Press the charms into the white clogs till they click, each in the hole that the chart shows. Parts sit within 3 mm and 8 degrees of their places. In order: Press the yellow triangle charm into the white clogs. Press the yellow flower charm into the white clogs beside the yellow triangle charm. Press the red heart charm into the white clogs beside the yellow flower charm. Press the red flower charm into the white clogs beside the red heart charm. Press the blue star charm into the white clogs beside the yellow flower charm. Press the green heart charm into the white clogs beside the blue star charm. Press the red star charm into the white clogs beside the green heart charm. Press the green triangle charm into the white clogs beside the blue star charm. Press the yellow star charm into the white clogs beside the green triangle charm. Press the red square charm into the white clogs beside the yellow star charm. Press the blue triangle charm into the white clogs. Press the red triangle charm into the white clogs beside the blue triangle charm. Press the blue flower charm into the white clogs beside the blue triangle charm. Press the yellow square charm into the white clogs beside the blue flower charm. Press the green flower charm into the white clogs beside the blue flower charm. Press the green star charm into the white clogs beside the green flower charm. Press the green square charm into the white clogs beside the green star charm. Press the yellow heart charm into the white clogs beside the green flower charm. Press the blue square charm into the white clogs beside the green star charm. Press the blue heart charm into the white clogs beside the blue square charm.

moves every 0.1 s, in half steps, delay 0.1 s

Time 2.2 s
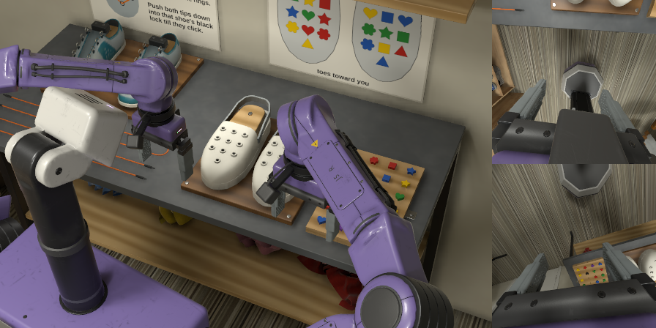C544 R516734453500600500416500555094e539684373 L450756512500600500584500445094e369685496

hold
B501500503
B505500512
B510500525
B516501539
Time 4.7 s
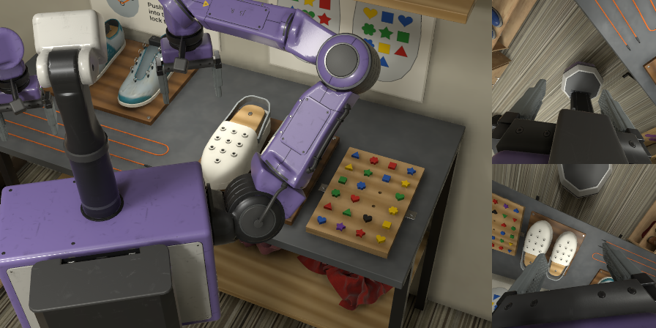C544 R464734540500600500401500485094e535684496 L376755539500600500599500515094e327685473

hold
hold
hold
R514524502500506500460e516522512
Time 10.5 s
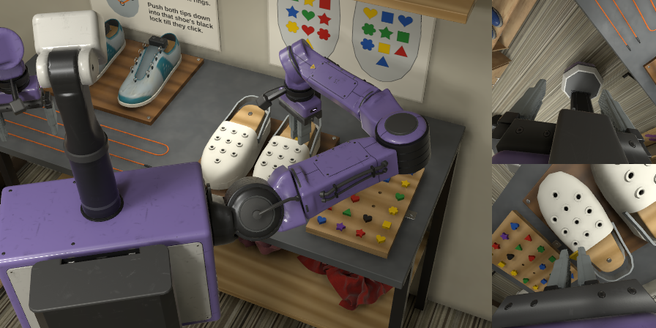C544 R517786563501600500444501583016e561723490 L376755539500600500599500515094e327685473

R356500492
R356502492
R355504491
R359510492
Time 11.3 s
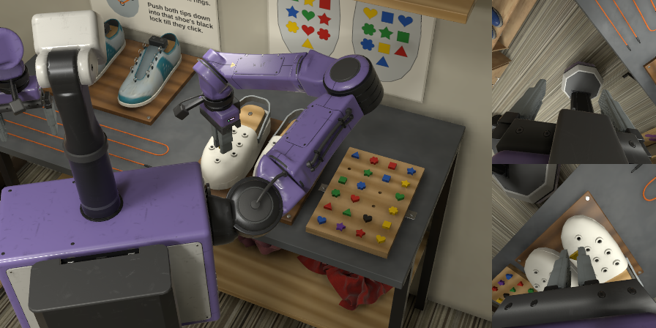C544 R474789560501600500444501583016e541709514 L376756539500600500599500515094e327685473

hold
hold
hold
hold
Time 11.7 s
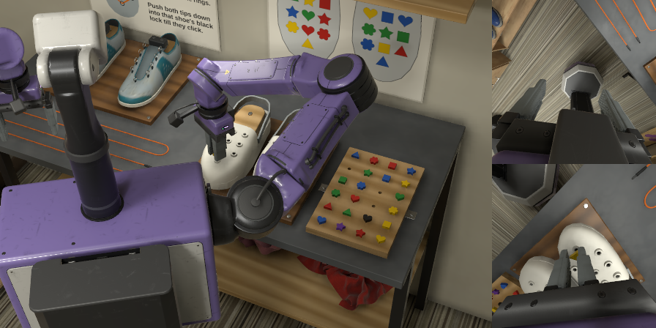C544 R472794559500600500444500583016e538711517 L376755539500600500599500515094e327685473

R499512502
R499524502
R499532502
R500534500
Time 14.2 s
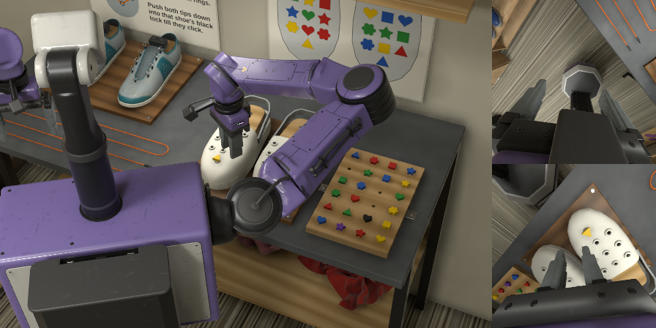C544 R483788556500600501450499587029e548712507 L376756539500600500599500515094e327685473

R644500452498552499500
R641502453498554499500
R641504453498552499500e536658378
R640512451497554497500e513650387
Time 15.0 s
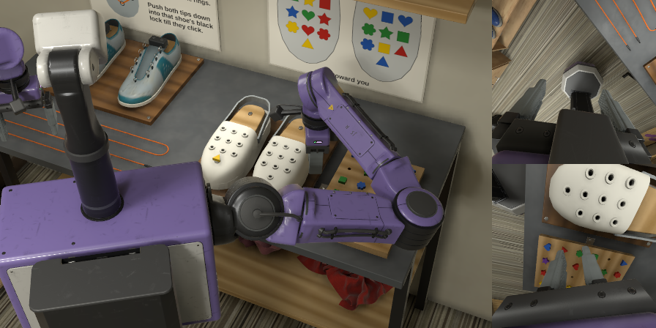C544 R530789542498600501506499600029e565752467 L376755539500600500599500515094e327685473

R643542454498552496500
R640548454498546496500
R636556456498536496500
R616570460497522497500
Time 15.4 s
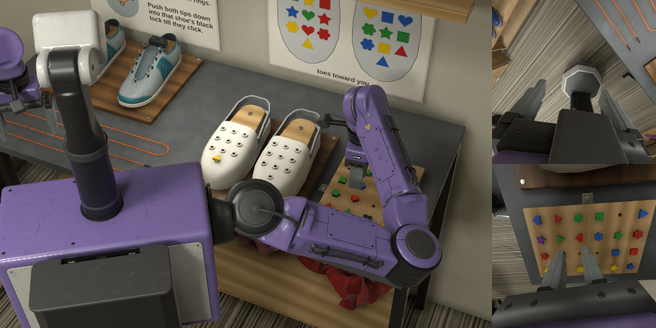C544 R553796535499600501535500594029e562759453 L376755539500600500599500515094e327685473

R593580469e481530473
R559580480
R530566489
R511542496
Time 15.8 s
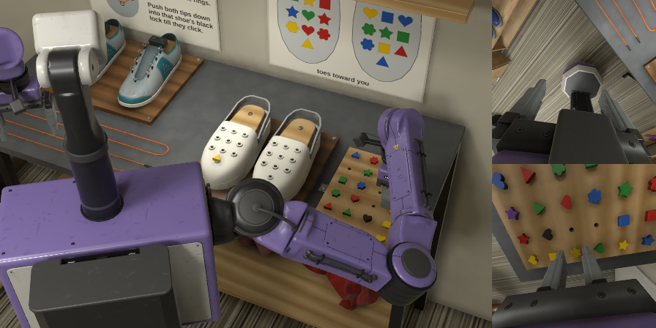C544 R569807530499600500544501590029e559764448 L376755539500600500599500515094e327685473

hold
hold
hold
hold
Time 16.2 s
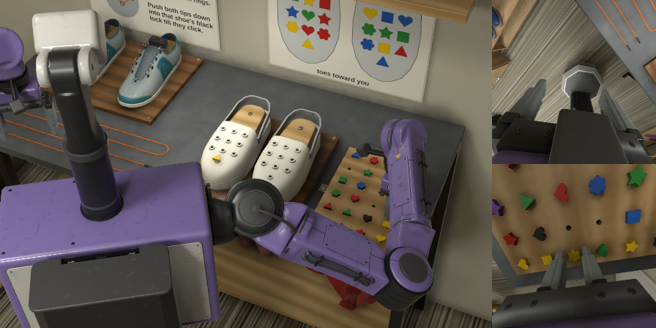C544 R571813530500600500543500590029e558766447 L376755539500600500599500515094e327685473

R500500500500500500471
hold
hold
hold
R500486500
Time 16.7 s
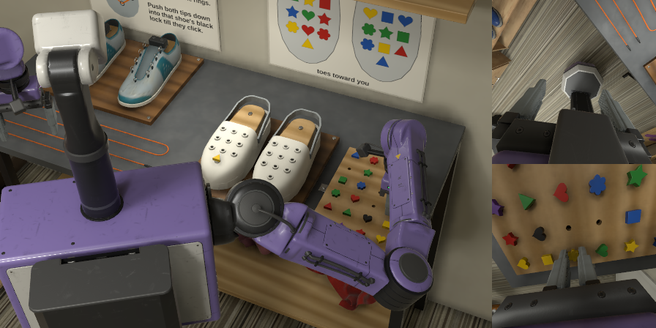C544 R571813530500600499543501590018e558766447 L376755539500600500599500515094e327685473

R500464500
R485438505
R459418517
R427414530500500500500
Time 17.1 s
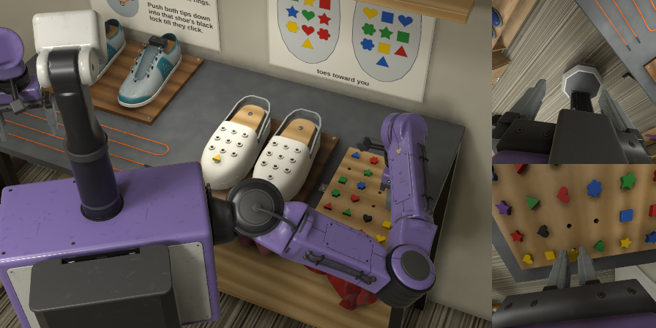C544 R570807530500600500543500590018e559764447 L376755539500600500599500515094e327685473

R402424540
R386438547
R378448550e517480570
R373456552
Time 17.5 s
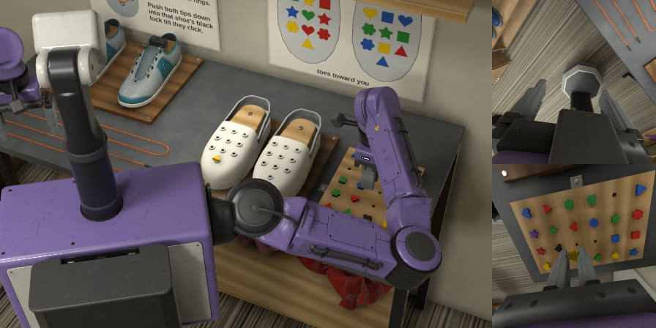C544 R554794536501600500544500590018e562759454 L376755539500600500599500515094e327685473

R372460553
R371466552
R371472555e511420597
R369480554502500501500e507382599
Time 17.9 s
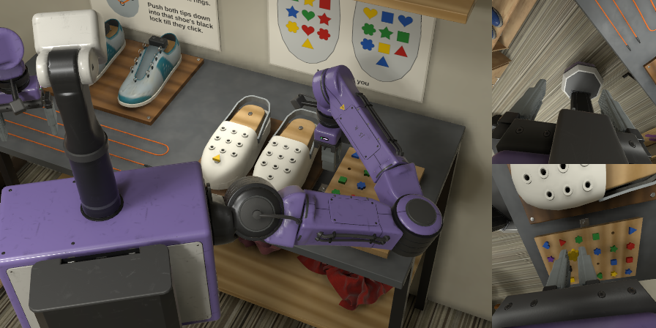C544 R533788545501600499543500590018e564753468 L376755539500600500599500515094e327685473

R371488555e496344602
R369494554e474332604
R368498555e450346610
R365500555e431378614
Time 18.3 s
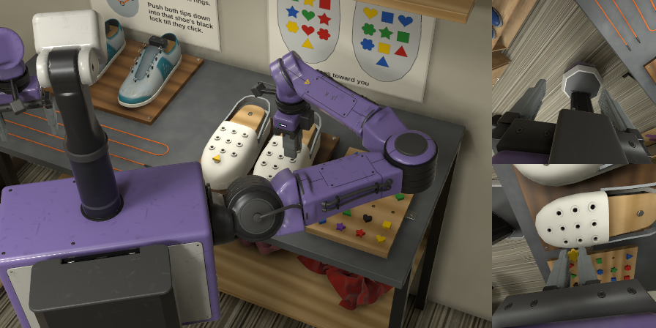C544 R512786553502600499543500590018e564730485 L376755539500600500599500515094e327685473

R364500557e421412614
R364500557
R364500557
R368506555
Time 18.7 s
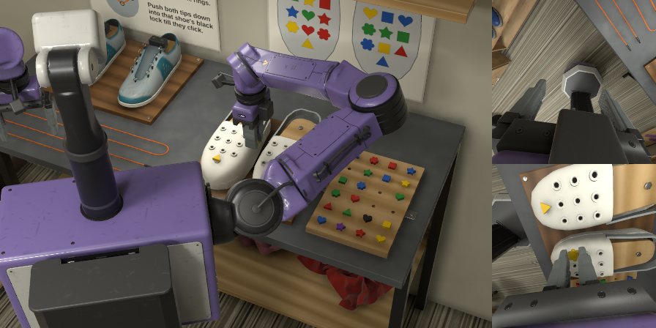C544 R491786561502600499544500590018e551712504 L376755539500600500599500515094e327685473

R372512553
R394522543
R430534529
R466534515
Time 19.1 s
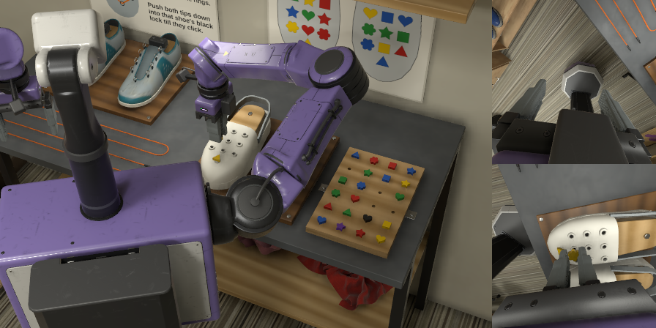C544 R471788569501600499543500590018e534708518 L376756540500600500599500515094e327685473

R489524506
R497510503
hold
hold
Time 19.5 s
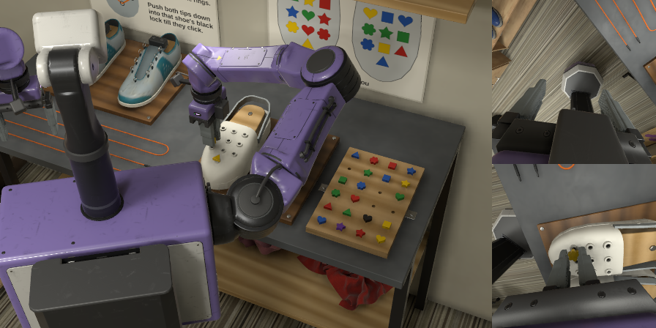C544 R468792570500600500544500590018e531710522 L376755539500600500599500515094e327685473

R499512502
R500522500
R500532500
R500534500
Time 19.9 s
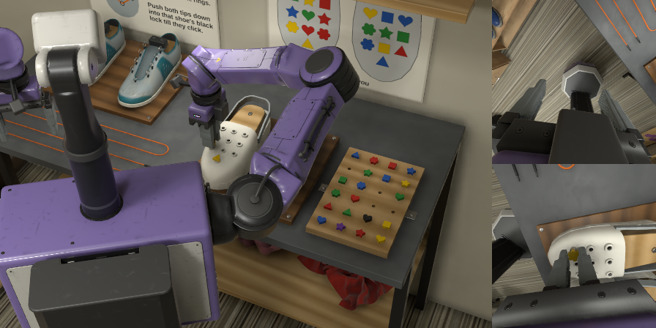C544 R468794570500600500543500590018e531710522 L376755539500600500599500515094e327685473

R500526500
hold
R500508500
R500496500
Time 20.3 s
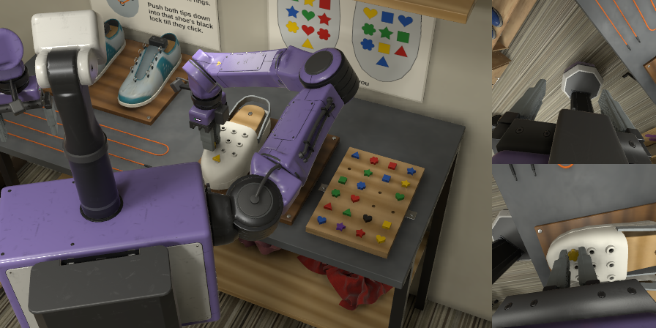C544 R468796570500600501543499590018e530712523 L376755539500600500599500515094e327685473

R500494500
hold
hold
hold
hold
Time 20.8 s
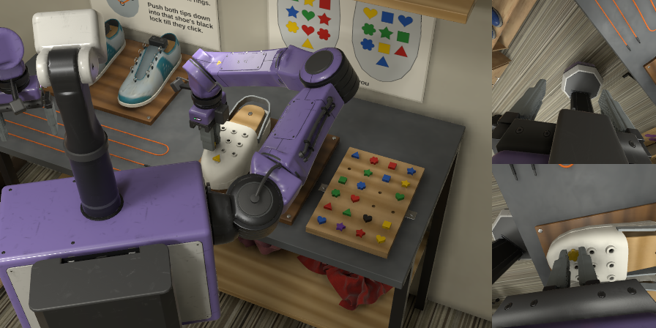C544 R468796570500600500543500590018e530711523 L376755540500600500599500515094e327685473

R500494500500500500511
hold
hold
hold
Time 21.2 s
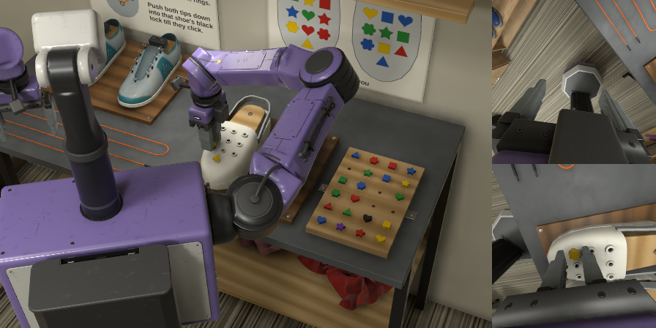C544 R468795570500600500543500590029e530711523 L376755539500600500599500515094e327685473

R503498500
R508478497
R519458490
R556456477
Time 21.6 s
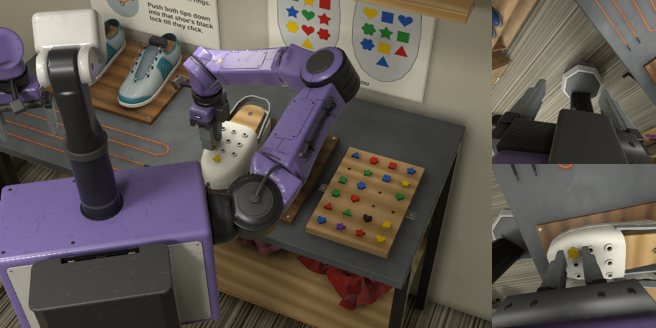C544 R469793570500600500544500590029e531711522 L376756540500600500599500515094e327685473

R594468462
R625484452
R636494446
R639498446
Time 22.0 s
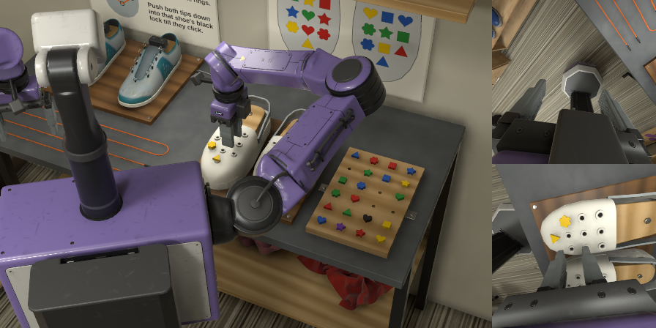C544 R483788565500600500543500590029e542710513 L376756539500600500599500515094e327685473

R638500444
R638500444
R636502443
R635506445
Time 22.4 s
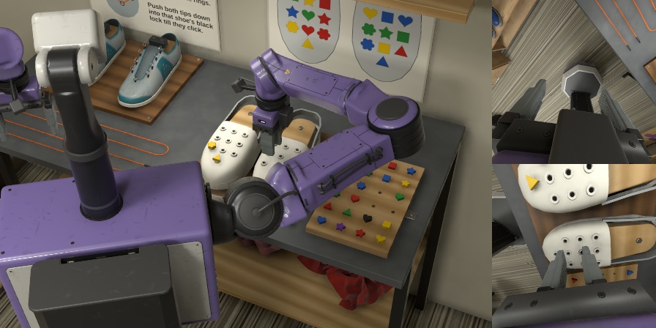C544 R506787557499600501543500590029e558718495 L376756539500600500599500515094e327685473

R633512443e530670386
R632524445
R633536443
R631554446
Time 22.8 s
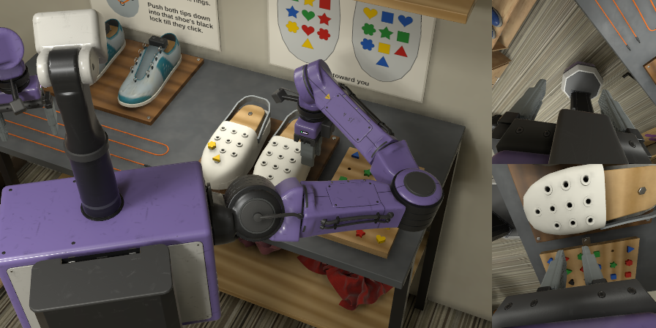C544 R528790548498600501543500590029e565745475 L376755539500600500599500515094e327685473

R620572450
R598592460
R572600472
R543590484
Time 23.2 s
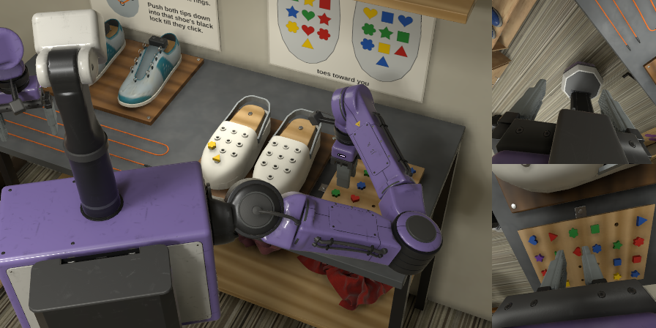C544 R546801541499600500543500590029e563757460 L376755539500600500599500515094e327685473

R521570491
R505542497
hold
hold
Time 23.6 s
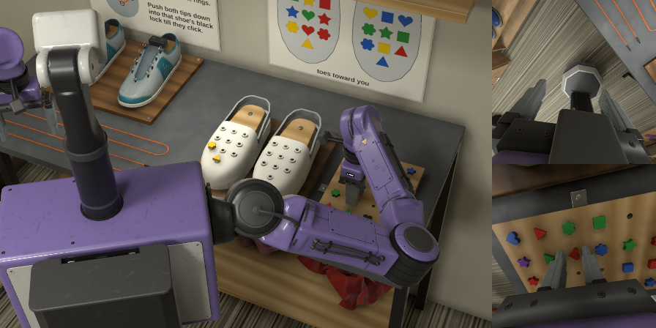C544 R550812540500600499543501590029e562760457 L376755539500600500599500515094e327685473

hold
hold
R500500500500500500471
hold
hold
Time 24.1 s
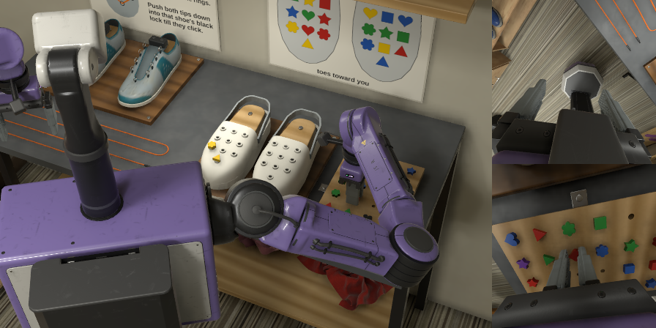C544 R550813540500600500543500590018e561761457 L376755539500600500599500515094e327685473

hold
R500488500
R500466500
R492436503
R474410509e511476520
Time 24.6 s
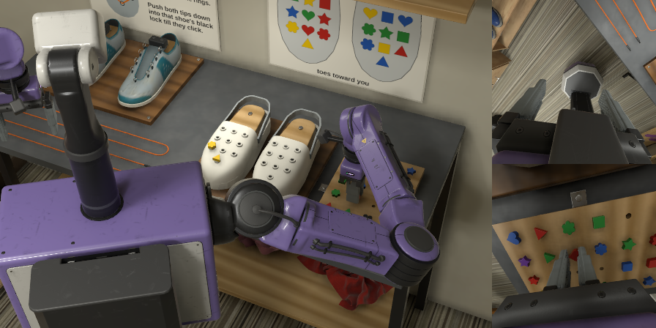C544 R550810540500600500543500590018e562760457 L376755539500600500599500515094e327685473

R449398519
R426402528
R405416537
R390434542
